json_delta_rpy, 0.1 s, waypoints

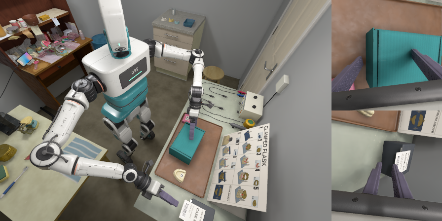R 641 -339 81, 79 14 -59, 59 8 80, 26. L 536 45 79, 29 -36 -89, 22 -88 42, 122. Base. Camera 639 -439 881, -33 51 -79, 82 58 3

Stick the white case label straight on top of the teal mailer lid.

{"right": {"position": {"x": 11.7, "y": -0.3, "z": -0.2}, "rotation": {"roll": -0.7, "pitch": -0.5, "yaw": 0.3}}, "left": {"position": {"x": 0.9, "y": 0.1, "z": -2.2}, "rotation": {"roll": 0.8, "pitch": 0.3, "yaw": 0.2}}, "base": {"forward": 0.4, "left": 0.0, "turn_left": 0.0}}
